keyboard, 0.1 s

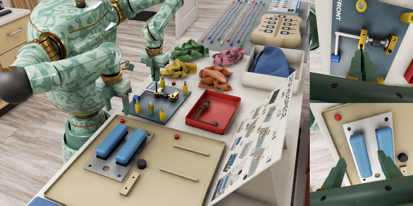R -166 596 826, 1 100 0, 90 0 -44, 64. L -31 627 1083, 0 100 2, 85 1 -52, 4. Base. Camera 737, -3 57 82, 100 6 0

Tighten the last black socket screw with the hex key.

L> d1 e5 x4
